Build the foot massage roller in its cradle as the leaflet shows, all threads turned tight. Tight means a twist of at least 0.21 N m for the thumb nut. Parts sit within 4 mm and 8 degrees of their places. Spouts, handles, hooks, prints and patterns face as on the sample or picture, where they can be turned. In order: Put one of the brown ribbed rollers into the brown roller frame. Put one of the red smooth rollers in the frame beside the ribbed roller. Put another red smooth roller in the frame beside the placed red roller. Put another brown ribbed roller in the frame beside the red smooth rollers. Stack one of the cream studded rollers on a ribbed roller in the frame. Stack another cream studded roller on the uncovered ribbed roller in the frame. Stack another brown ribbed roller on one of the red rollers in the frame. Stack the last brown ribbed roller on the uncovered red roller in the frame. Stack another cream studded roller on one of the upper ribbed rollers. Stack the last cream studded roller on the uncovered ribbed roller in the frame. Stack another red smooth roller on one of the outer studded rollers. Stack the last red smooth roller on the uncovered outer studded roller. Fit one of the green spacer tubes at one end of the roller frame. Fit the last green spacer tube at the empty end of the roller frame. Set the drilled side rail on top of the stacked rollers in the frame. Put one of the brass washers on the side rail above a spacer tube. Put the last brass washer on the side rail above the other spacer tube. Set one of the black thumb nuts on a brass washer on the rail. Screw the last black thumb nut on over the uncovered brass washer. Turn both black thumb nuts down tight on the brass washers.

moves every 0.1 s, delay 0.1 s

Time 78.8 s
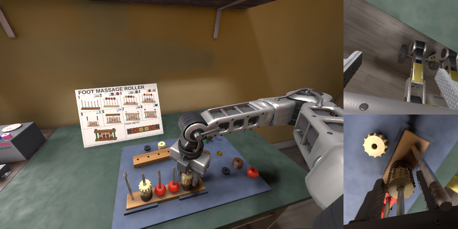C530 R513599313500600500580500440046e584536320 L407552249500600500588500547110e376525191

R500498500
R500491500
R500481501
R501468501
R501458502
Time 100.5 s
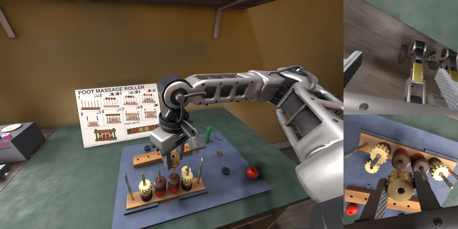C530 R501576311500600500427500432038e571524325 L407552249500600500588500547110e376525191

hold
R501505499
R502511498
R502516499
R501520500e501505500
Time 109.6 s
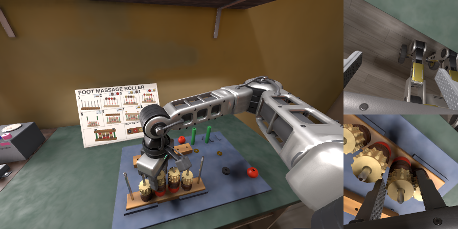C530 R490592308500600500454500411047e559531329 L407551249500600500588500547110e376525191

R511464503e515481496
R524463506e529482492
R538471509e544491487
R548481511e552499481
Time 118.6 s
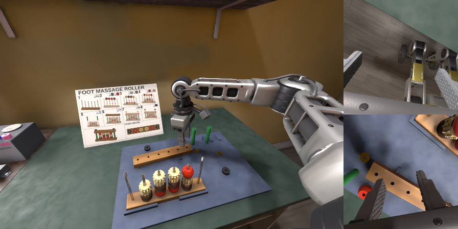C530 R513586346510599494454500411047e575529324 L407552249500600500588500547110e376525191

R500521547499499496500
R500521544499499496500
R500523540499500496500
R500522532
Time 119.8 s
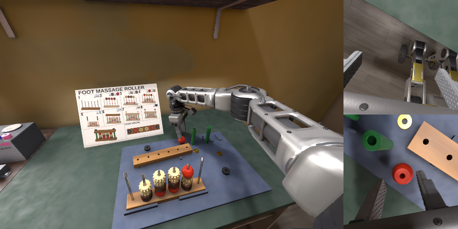C530 R514604375518598490454500411047e553538330 L407552249500600500588500547110e376525191

R500526499
R500522499500500499500
R500514500
R499506500
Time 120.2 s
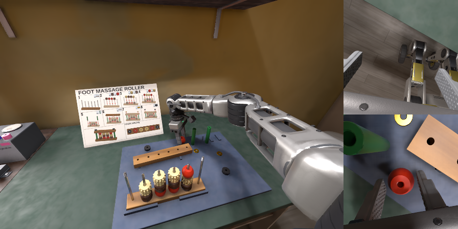C530 R514613375519598490454500411047e552542330 L407552249500600500588500547110e376525191

hold
R500500500
hold
R500500500500500500484
hold
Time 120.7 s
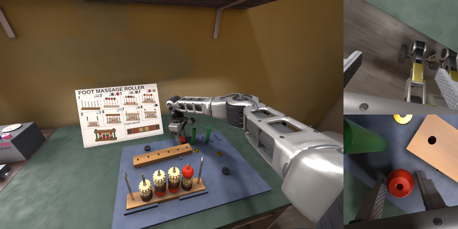C530 R514615375519598490454500411047e551543330 L407552249500600500588500547110e376525191

hold
hold
R500499500
R500492499500500500493
R498484497
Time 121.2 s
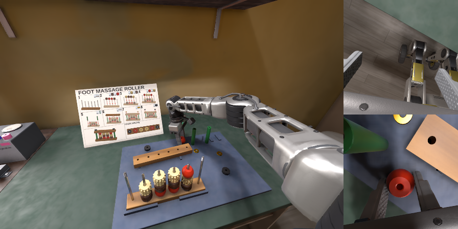C530 R513614375519598490455500411037e551543330 L407552249500600500588500547110e376525191

R494473488e507483502
R488466476
R483467465
R479473458
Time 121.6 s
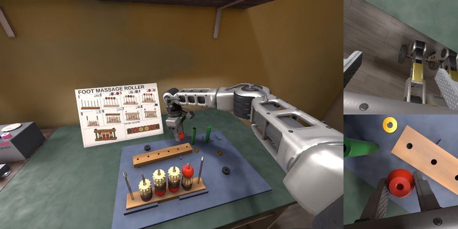C530 R508600365519598491455501411037e556534330 L407551249500600500588500547110e376524191

R478477454
R478478453
R477478453
R477478453
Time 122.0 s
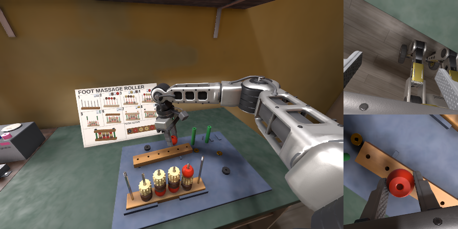C530 R500591348519598491455501411037e558531329 L407551249500600500588500547110e376524191

R477478453
R477479453
R476479454
R477478454
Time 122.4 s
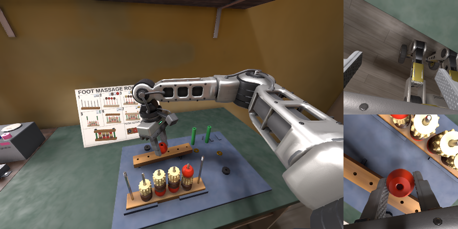C530 R490582328519598491455501411037e553527330 L407551249500600500588500547110e376524191

R478480455e475485498
R479485458
R484494468
R490502480
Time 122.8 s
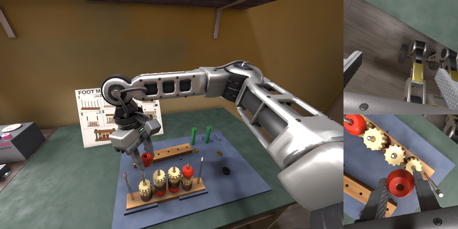C530 R480575309519598491455501411037e542522329 L407552249500600500588500547110e376525191

R496503491
R499502497
hold
hold
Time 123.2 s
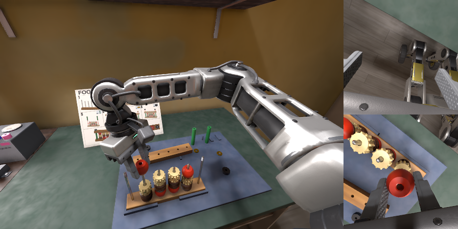C530 R479576305519598490455500411037e538522329 L407552249500600500588500547110e376525191

R500505501
R500511501
R500517500
R500520500
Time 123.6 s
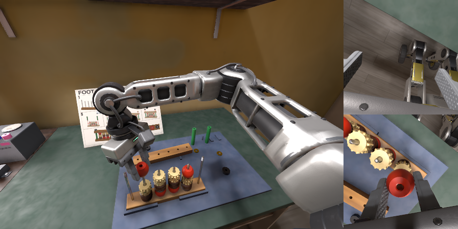C530 R479580305519598490454500411037e538524329 L407552249500600500588500547110e376525191

R500526500
R500528500
R500523500
R500513500
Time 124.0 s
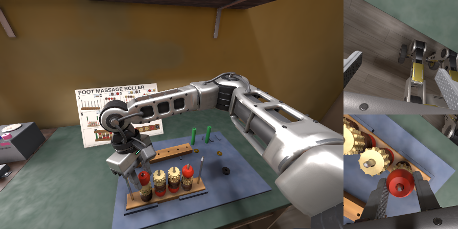C530 R479591305519598490455500411037e537529329 L407552249500600500588500547110e376525191

R500506500
hold
hold
R500501500500500500510
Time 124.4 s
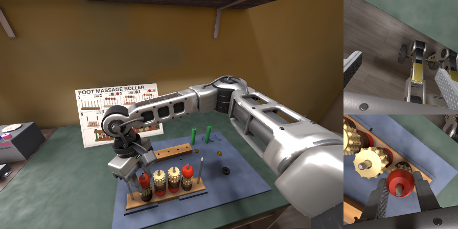C530 R479592306519598491455500411037e537530330 L407552249500600500588500547110e376525191

R500501500500500500509
hold
hold
R501495500
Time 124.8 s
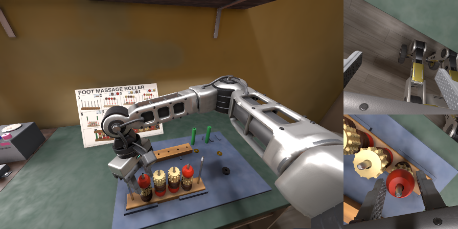C530 R479592306519598491455500411046e537530330 L407552249500600500588500547110e376525191

R500488500
R501478503
R504466507
R512465516501500501500
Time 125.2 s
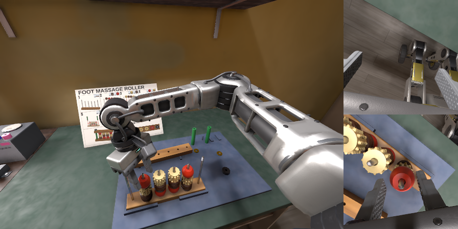C530 R480583307519598491455500411046e539526329 L407552249500600500588500547110e376525191

R521476529501500503500
R527489538501500503500
R530498542502500503500
R531503543502500503500
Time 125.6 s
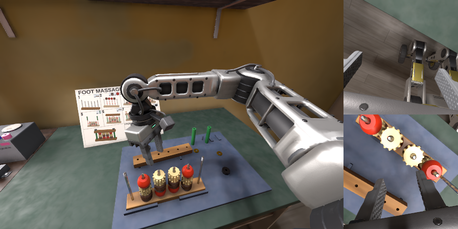C530 R490577322514599493454500411046e554524329 L407552249500600500588500547110e376525191

R531505543502500503500e535504495
R531505543502500503500e534503493
R530504543502500503500e529505493
R530504543502500503500e527504492
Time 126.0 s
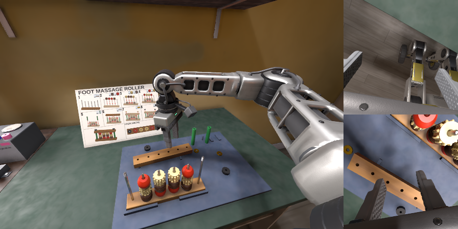C530 R504579340509599495454500411046e569526326 L407552249500600500588500547110e376525191

R531504543502500504500
R531504543502500504500
R530504543502500503500
R529506541502500503500
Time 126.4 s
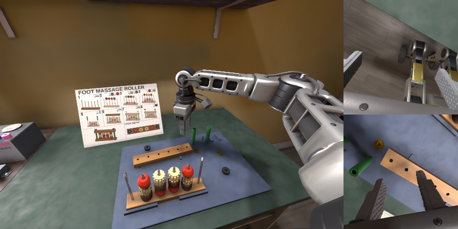C530 R516580357504600497454499411046e576528324 L407552249500600500588500547110e376525191

R528508539502500503500
R523509531502500502500
R514511519
R506509509501499501500
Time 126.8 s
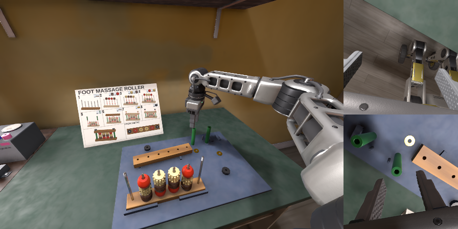C530 R527584371500600499454500411046e579530322 L407552249500600500588500547110e376525191

hold
R500500501
hold
hold
hold
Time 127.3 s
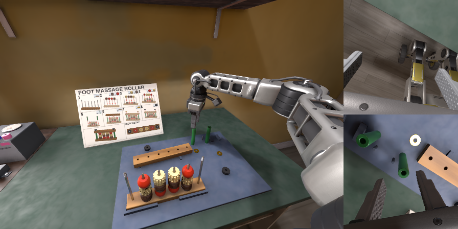C530 R528585373500600500455500411046e580531322 L407552249500600500588500547110e376525191

R499507498500500500483
R499515497
R500525497
R500530498
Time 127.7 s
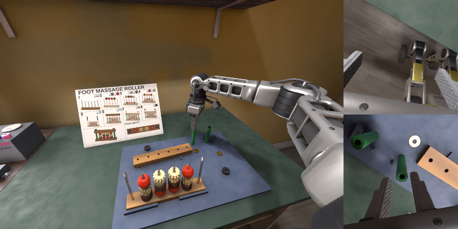C530 R528590372500600500455500411029e580532322 L407552249500600500588500547110e376525191

R500525498
R500516499
R500507500
R500502500
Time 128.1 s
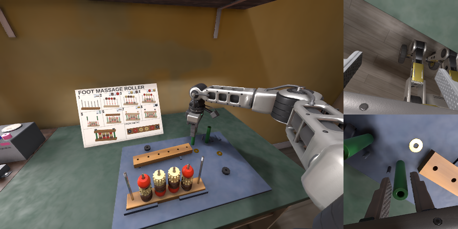C530 R528599372500600500455500411029e580536322 L407552249500600500588500547110e376525191

hold
hold
R500500500500500500482
hold
hold
